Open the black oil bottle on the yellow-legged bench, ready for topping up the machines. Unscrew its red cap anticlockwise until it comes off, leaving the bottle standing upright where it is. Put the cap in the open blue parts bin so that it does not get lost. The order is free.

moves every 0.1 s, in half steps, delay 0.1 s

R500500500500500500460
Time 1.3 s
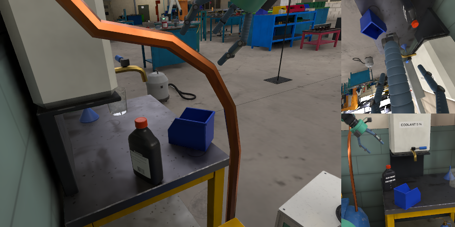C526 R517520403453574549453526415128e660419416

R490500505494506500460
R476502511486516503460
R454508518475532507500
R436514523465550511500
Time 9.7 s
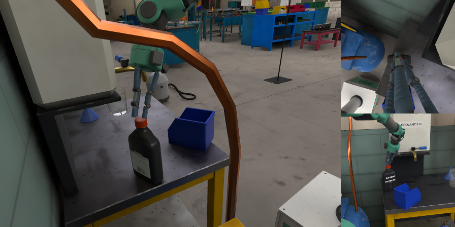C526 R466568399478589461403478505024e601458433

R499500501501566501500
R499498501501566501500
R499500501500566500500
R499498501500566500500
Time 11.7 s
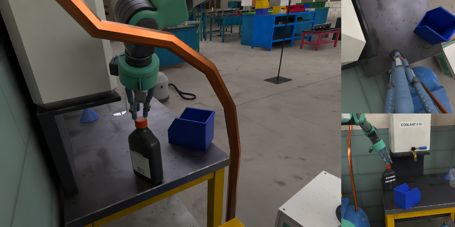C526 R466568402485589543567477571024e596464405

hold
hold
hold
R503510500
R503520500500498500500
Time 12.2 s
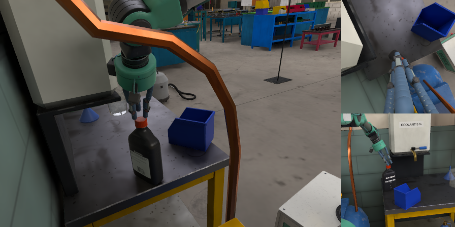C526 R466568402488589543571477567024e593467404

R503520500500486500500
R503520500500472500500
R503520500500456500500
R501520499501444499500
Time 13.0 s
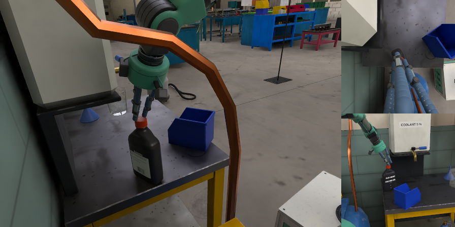C526 R465568402468589533531477592024e604455409

R501520499500436497500
R501520499501438499500
R503520497500438500500e516480530
R504520498499438499500e511488535
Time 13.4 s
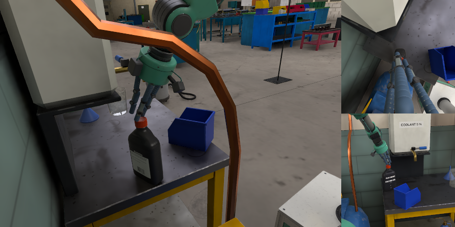C526 R465568401457589516488477597024e609447414

R504520498500440497500
R504520498501442499500
R504520498500444500500
R504520498499446499500
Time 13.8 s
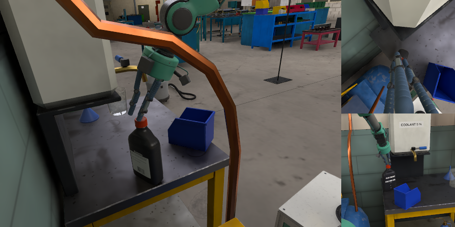C526 R465568400454589497450477583024e611444421

R506520500500444497500
R506520500501442499500
R506520500501438499500
R504520498501438499500
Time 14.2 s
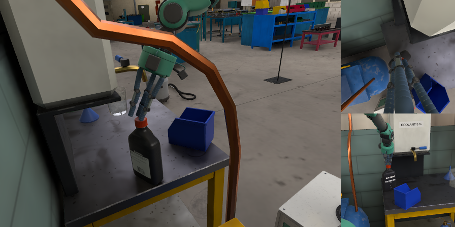C526 R465568400459589479422477558024e609445426

R504520498501438499500
R506520500501436499500
R506520500501436499500
R504520501500436500500
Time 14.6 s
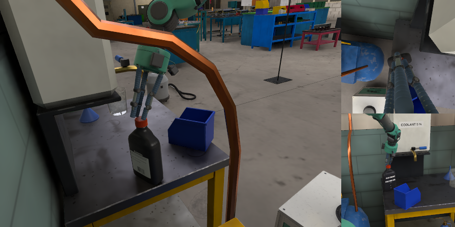C526 R466568399471589464405477519024e604451431

R504520501500442500500
R503516500500452500500
R503510500501468499500
R501502501501484499500
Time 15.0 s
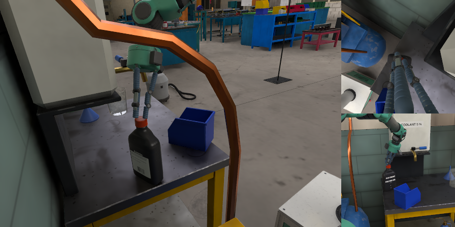C526 R466568399487589456405477481024e596458434

R499496501500494500534
hold
R499496501
hold
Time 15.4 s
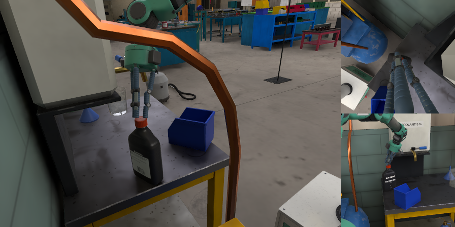C526 R466568399491589455406477474024e594460434

hold
hold
hold
hold
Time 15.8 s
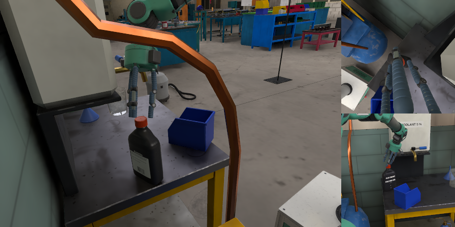C526 R466568399491589455406477474058e594460434

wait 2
R500510494
R498520490
R500530492
R500528497
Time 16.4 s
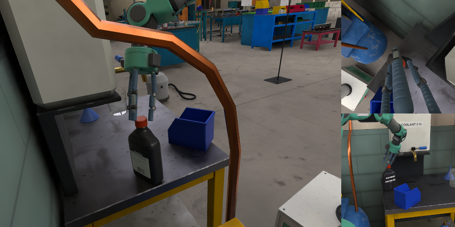C526 R466570398491589455406477474058e593461433

R501518499
hold
hold
R500500500500500500487
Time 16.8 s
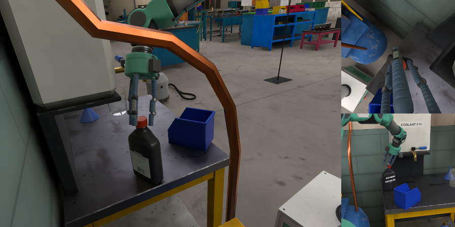C526 R466573397491589455406477474058e592463433

hold
R500500500
hold
hold
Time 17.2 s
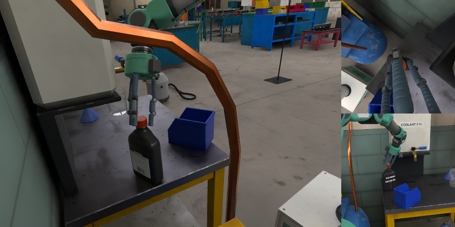C526 R466574397491589455406477474052e592463433

hold
R500496500
R500486500
R500472500
R500466500
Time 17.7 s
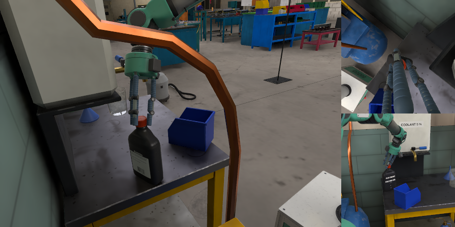C526 R466573397491589455406477474047e592463433

R501468501
R501478501
R500484500
hold
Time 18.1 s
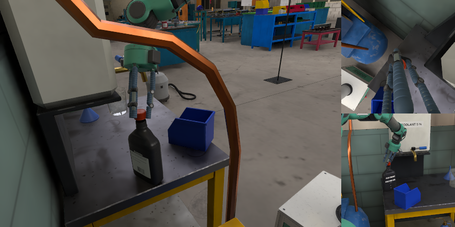C526 R466567398491589455406477474047e594459433

hold
Re506508500
hold
hold
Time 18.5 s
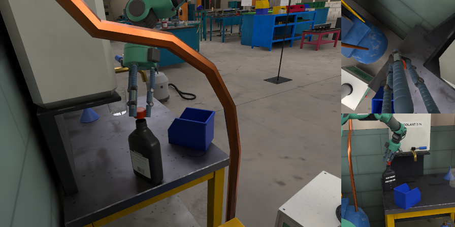C526 R466566397491589455406477474047e594459433

R512494514504508498500
R525490529507518495500
R543484548511530494500
R555488561514538491500
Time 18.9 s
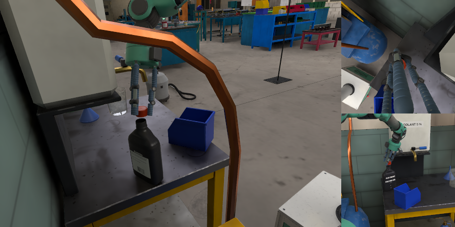C526 R468565400490590458405479479047e597456433

R564492569515544492500
R567496572517548494500e570440504
R568508571517550494500e571448502
R568516568515550495500e565458500
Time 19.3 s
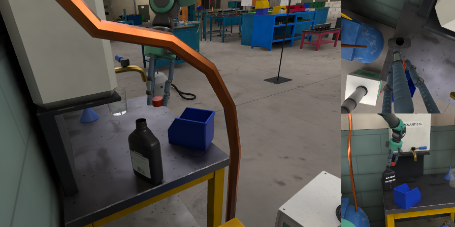C526 R480563414483594471401484506047e610443435

R567524566515550498500
R567530566514550499500
R565536565514550502500
R564542564513550504500
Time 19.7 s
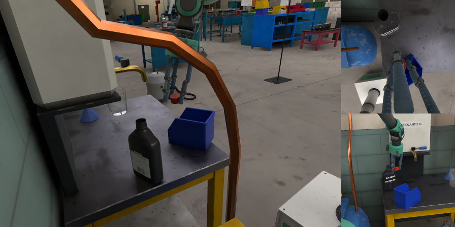C526 R494568428476596487410483539047e623435436

R562548560512548505500
R561552561512546505500
R559554560512544508500
R555554556509542511500
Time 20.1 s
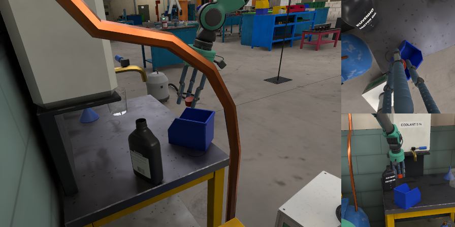C526 R506577440471596503428476566047e632432436

R544544543508534510500
R531532531505524507500
R515516516503512503500
hold
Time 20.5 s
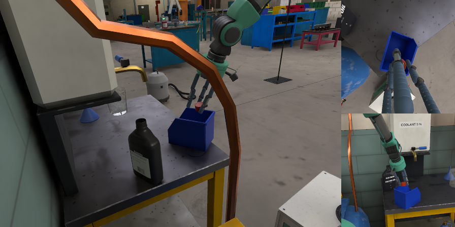C526 R515586450467593515448469580047e637434437

hold
hold
R490516502
R480538504
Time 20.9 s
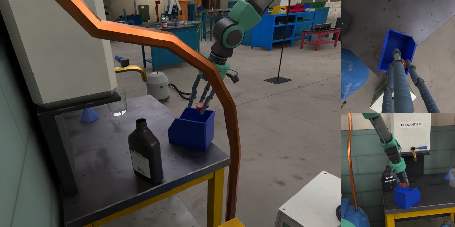C526 R516587451467593516449468580047e637435437

R471568508501500501500
R466584510
R467598513
R465600514
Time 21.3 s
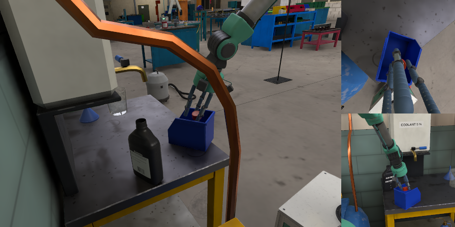C526 R511599452467593517449468580047e628443437

R474592514
R476580511
R485556508
R490532505499500501509
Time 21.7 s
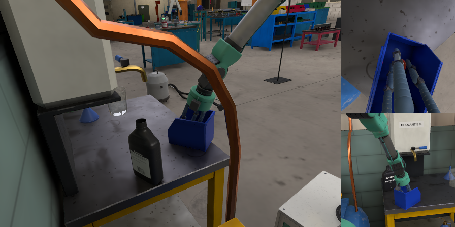C526 R505618455467593517449468580047e617457439

R494510503
hold
R500500500
hold
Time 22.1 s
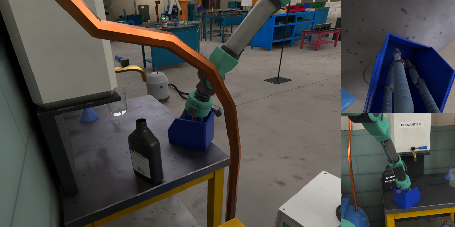C526 R503623455467593516450468580047e615460439

hold
hold
hold
R506482497
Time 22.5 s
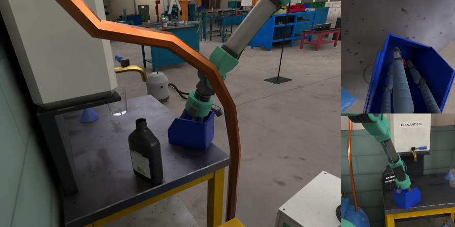C526 R503623455467593516450468580056e615460439

R514458494
R521426489
R526406486
R528394485
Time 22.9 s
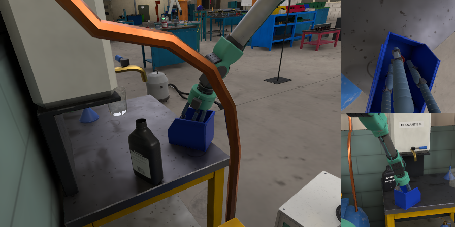C526 R507613454466593516450468580056e619454439

R532390483
R530392484
R528396485501500499540
R522414488501500499540
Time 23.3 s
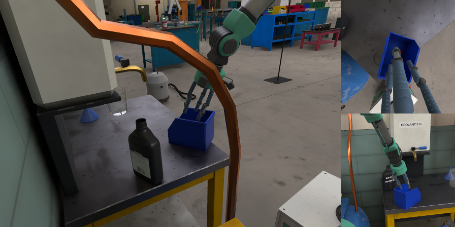C526 R513590451466593516450467580056e631438437

R517442491500500497540
R510470495500500497540
R504488498499502499540
R500498500500500500540
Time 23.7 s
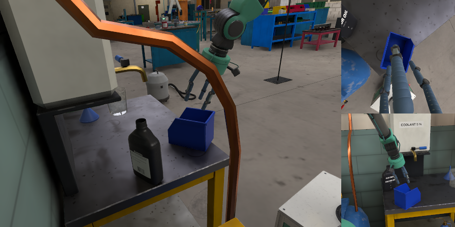C526 R516580449467593517450467580084e639430436

R499500501500500500533
hold
hold
hold
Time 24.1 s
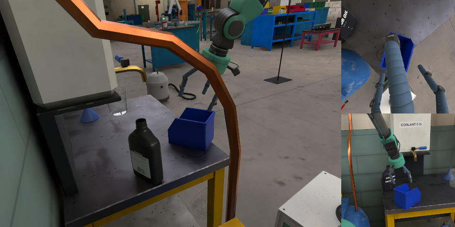C526 R516580449467593517450468580128e639430436

hold
hold
hold
hold
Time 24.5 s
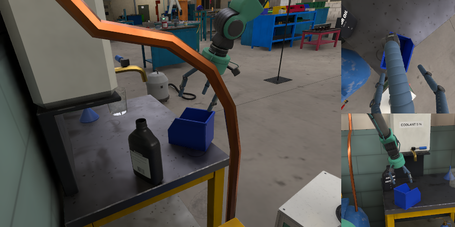C526 R516580449467593517450468580128e639430436

hold
hold
hold
hold
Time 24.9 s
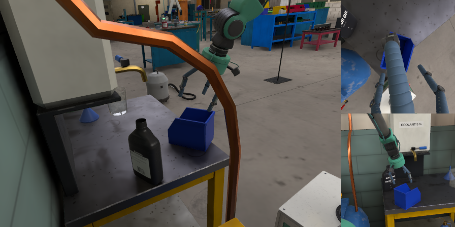C526 R516580449467593517450468580128e639430436

done
